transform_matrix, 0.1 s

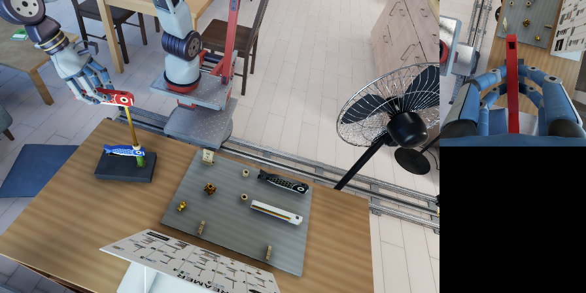R 796 -28 361, -13 42 -90, 97 25 -2, 12, tips 19 -14 145, 18 14 145, -18 14 145, -18 -14 145. Base. Camera 1245 403 854, -62 -12 -78, -29 95 9
matrix: -0.219 0.967 -0.128 0.796 0.871 0.253 0.421 -0.028 0.439 -0.020 -0.898 0.361; gripper: 0.012; thumb: 0.019 -0.014 0.145; index: 0.018 0.014 0.145; middle: -0.018 0.014 0.145; ring: -0.018 -0.014 0.145
base: 0.000 0.000 0.000

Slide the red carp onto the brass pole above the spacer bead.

matrix: -0.219 0.968 -0.125 0.796 0.875 0.252 0.414 -0.028 0.432 -0.019 -0.901 0.326; gripper: 0.000; thumb: 0.019 0.005 0.136; index: 0.018 -0.015 0.130; middle: -0.018 -0.013 0.131; ring: -0.018 0.015 0.130
